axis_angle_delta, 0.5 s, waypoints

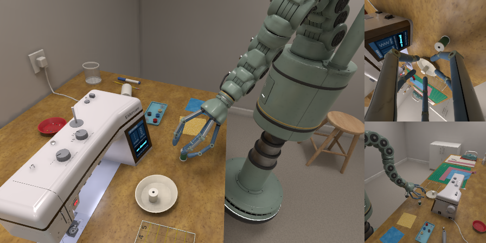R 443 414 859, 50 51 -70, -71 70 0, 56, tips 0 -35 191, 32 -10 191, 20 28 192, -20 28 192, -32 -10 191. Camera 407 896 1347, 8 -78 -62, -98 -19 11

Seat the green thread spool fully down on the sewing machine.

position: -2.7 -8.4 -1.1; rotation: -0.14 -0.01 -0.99 2.7; gripper: 5.6; thumb: 0.0 0.1 0.0; index: 0.0 0.0 0.0; middle: 0.0 0.0 0.0; ring: 0.0 0.0 0.0; little: 0.0 0.0 0.0
